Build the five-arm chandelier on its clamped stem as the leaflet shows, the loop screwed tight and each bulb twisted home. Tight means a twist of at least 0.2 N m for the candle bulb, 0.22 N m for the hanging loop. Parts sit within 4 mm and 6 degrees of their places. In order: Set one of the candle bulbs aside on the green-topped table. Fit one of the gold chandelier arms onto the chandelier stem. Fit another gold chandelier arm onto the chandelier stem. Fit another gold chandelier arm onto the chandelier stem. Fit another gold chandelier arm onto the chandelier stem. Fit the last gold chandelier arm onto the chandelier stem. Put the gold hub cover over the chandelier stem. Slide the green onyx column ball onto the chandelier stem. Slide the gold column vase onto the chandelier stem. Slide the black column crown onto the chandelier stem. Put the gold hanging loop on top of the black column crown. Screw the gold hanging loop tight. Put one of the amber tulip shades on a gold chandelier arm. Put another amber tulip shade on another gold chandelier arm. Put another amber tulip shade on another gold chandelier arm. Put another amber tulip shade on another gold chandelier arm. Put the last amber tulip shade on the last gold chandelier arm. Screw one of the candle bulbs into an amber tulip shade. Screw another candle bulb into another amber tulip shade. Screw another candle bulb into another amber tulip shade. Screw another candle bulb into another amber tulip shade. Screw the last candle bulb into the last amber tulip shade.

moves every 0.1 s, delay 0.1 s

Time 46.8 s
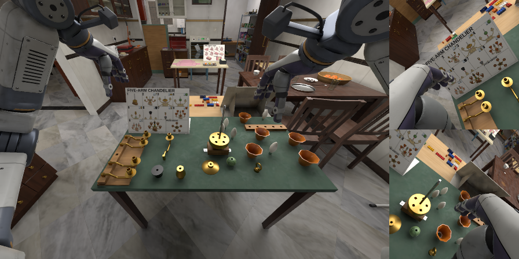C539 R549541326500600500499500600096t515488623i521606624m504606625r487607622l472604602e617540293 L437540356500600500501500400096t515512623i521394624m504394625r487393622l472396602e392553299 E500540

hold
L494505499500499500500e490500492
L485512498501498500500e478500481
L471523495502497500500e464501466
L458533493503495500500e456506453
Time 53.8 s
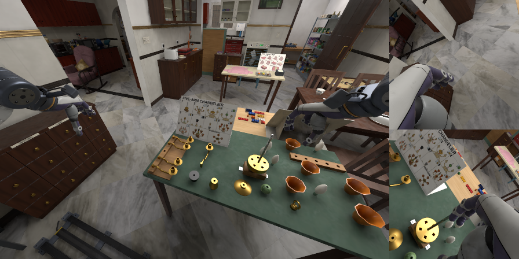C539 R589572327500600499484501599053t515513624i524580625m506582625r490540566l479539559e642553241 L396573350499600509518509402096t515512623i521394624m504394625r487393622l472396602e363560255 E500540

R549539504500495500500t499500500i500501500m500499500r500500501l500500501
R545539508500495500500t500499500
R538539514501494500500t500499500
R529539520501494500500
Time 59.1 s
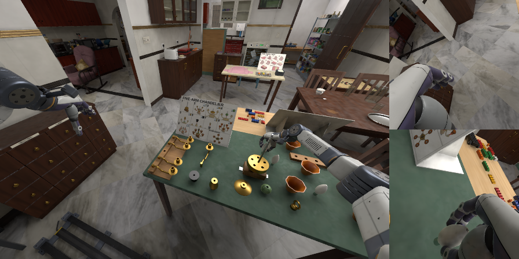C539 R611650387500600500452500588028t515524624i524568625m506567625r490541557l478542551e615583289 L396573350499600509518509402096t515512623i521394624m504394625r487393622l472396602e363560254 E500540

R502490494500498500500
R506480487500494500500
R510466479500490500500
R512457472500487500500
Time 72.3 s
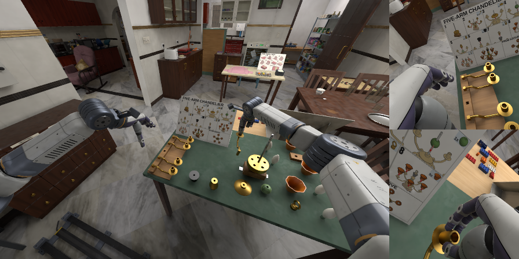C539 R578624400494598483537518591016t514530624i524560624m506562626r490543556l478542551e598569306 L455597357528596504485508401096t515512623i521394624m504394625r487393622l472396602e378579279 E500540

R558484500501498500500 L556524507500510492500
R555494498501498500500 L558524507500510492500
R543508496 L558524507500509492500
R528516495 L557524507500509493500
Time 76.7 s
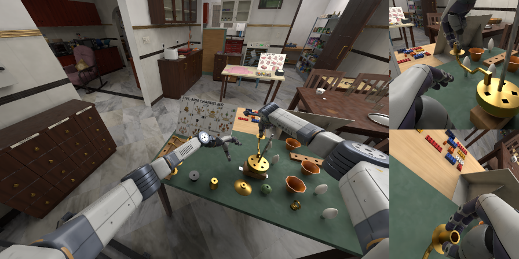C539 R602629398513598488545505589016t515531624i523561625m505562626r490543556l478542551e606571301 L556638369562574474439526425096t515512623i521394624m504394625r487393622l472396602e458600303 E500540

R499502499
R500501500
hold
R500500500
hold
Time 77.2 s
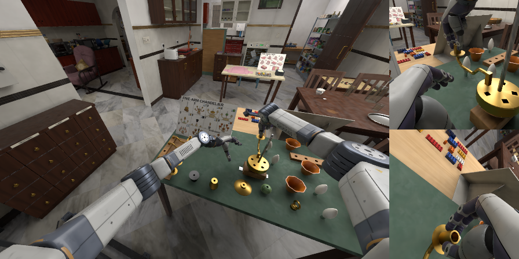C539 R602630397513598488545505589016t515531624i523561625m505562626r490543556l478542551e606571301 L556638369562574474439526425096t515512623i521394624m504394625r487393622l472396602e458600303 E500540

Rt499515495i500494498m501489495
hold
R500499501500499500500
R500498502500498500500
R499497503500498500500
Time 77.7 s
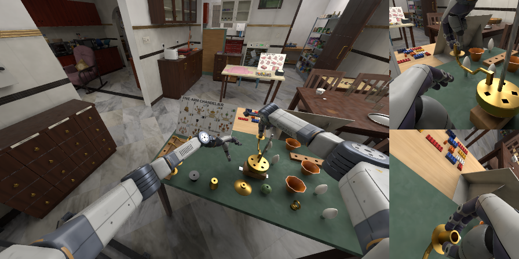C539 R602630397513598488545505589016t515530624i524560625m507562626r490543556l478542551e606571301 L556638369562574474439526425096t515512623i521394624m504394625r487393622l472396602e458600303 E500540

R499497503500498500500
R500500501
R501503500500499500500
R501504499
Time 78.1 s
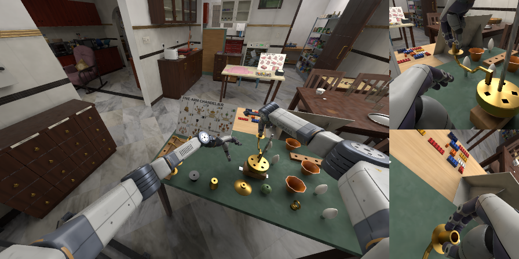C539 R602629398513598489542505590016t515530624i524560625m507562626r490543556l478542551e606571301 L556638369562574474439526425096t515512623i521394624m504394625r487393622l472396602e458600303 E500540

R500502499
R499500499
R499500498
R501500498
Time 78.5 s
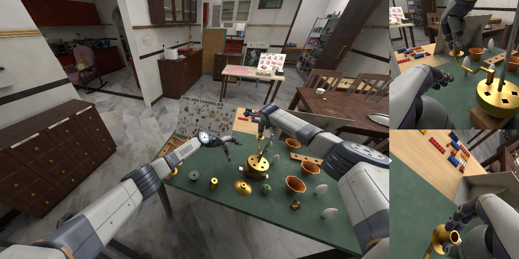C539 R602630398513598489542505591016t515530624i524560625m507562626r490543556l478542551e606571301 L556638369562574474439526425096t515512623i521394624m504394625r487393622l472396602e458600303 E500540

R502500499
R502500501t501516495i498496499m499489495
hold
R500500502
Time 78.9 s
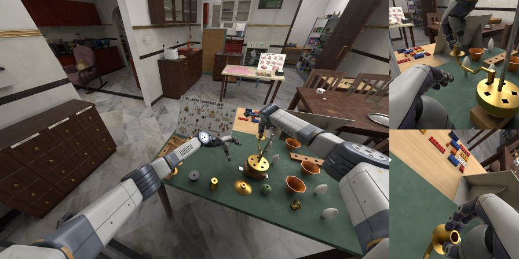C539 R602630398513598488542505591016t515530624i524560625m507562626r490543556l478542551e606571301 L556638369562574474439526425096t515512623i521394624m504394625r487393622l472396602e457600303 E500540

R499499502
R498499501
R497500499
R499501499
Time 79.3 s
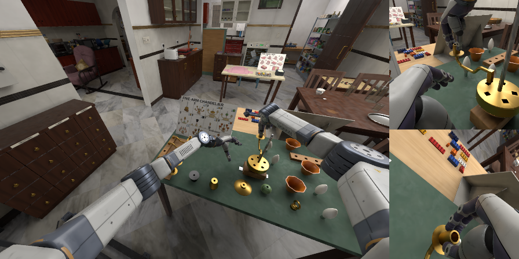C539 R602630399513598488542505591016t515530624i523561625m506562626r490543556l478542551e606571301 L556638369562574474439526425096t515512623i521394624m504394625r487393622l472396602e458600303 E500540

R501501499
R502501499
R501502500
R500501500
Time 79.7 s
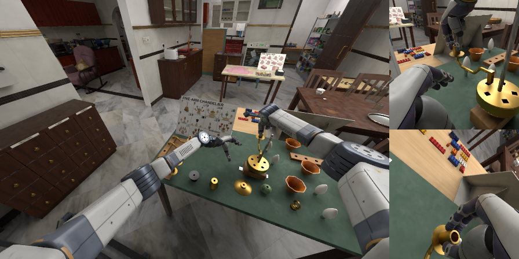C539 R602631398513598489542505591016t515531624i523561625m506562626r490543556l478542551e606572301 L556638369562574474439526425096t515512623i521394624m504394625r487393622l472396602e458600303 E500540

hold
hold
hold
R499499501500501500500
R499498502
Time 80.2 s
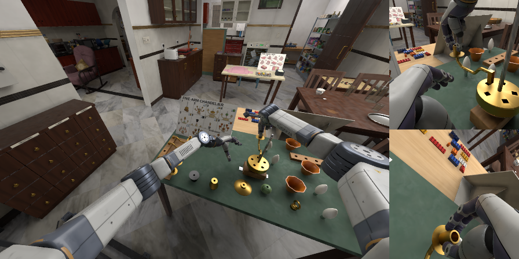C539 R602631398513598488542505591016t515531624i523561625m506562626r490543556l478542551e606572301 L556638369562574474439526425096t515512623i521394624m504394625r487393622l472396602e458600303 E500540

R498498503500501500500
R498498503500502500500
R499500502
R501503501
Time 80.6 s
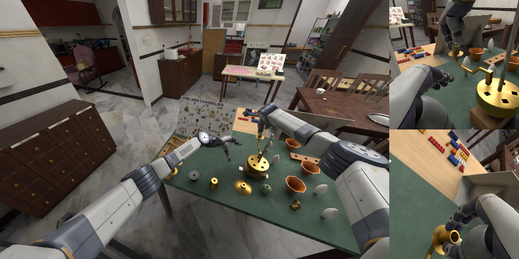C539 R601630399513598488544505589016t515531624i523561625m506562626r490543556l478542551e604572302 L556638369562574474439526425096t515512623i521394624m504394625r487393622l472396602e458600303 E500540

hold
R499502499
R498500498
R499500497
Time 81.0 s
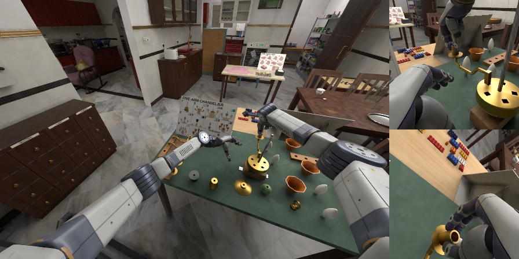C539 R601631399513598488545505589016t515531624i523561625m506562626r490543556l478542551e604572302 L556638369562574474439526425096t515512623i521394624m504394625r487393622l472396602e457600303 E500540

R501500498
R503500499
R503500501
R502500502
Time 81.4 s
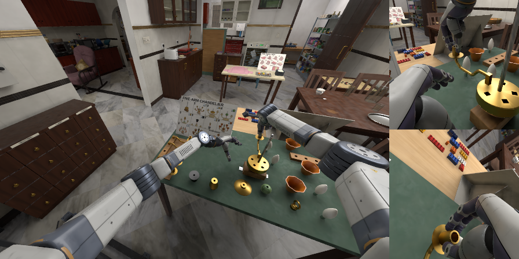C539 R602632398513598488544505589016t515530624i523561625m506562626r490543556l478542551e605572302 L556638369562574474439526425096t515512623i521394624m504394625r487393622l472396602e458600303 E500540

R499500503
R498499503
R498499502
R498499501
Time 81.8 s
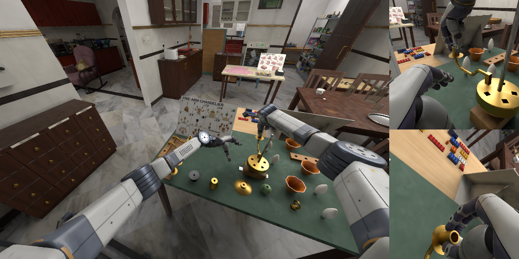C539 R602632399513598488545505589016t515530624i523560625m506562625r490543556l478542551e604572302 L556638369562574474439526425096t515512623i521394624m504394625r487393622l472396602e458600303 E500540

R500499500
R501500500
R501501500
hold
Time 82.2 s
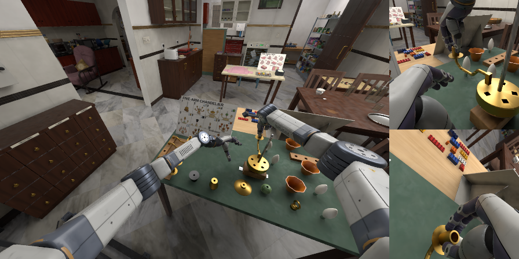C539 R601632399513598488544505589016t515530624i523560625m506562625r490543556l478542551e604572302 L556638369562574474439526425096t515512623i521394624m504394625r487393622l472396602e458600303 E500540

R500501500
hold
hold
hold
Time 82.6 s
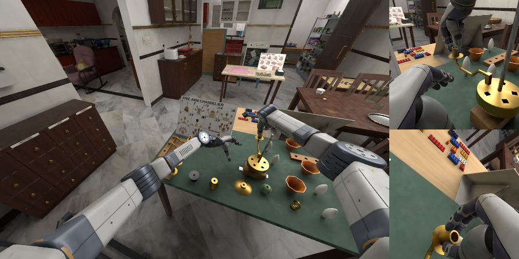C539 R602632399513598488544505589016t515530624i523560625m506562625r490543556l478542551e604573302 L556638369562574474439526425096t515512623i521394624m504394625r487393622l472396602e458600303 E500540

R500499499501500499500
R500499498503500499500
R501499497504500499500e509497495
R501500497504500498500
R500503498503500499500t500515496i500496499m499488495
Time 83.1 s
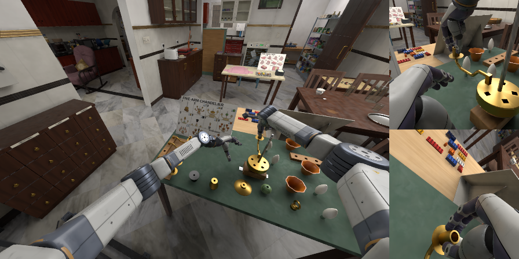C539 R602632398514599491545502590016t515530624i523561625m506562626r490543556l478542551e606572301 L556638369562574474439526425096t515512623i521394624m504394625r487393622l472396602e458600303 E500540

R500507499
R500509500
R500508500
R500506500
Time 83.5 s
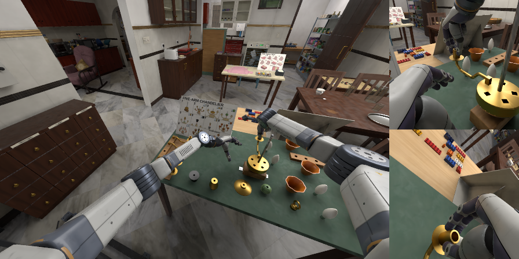C539 R602635398515599494545499589016t515531624i524561625m506563626r490543556l478542551e607573300 L556638369562574474439526425096t515512623i521394624m504394625r487393622l472396602e458600303 E500540

R500503501
hold
hold
R501500500
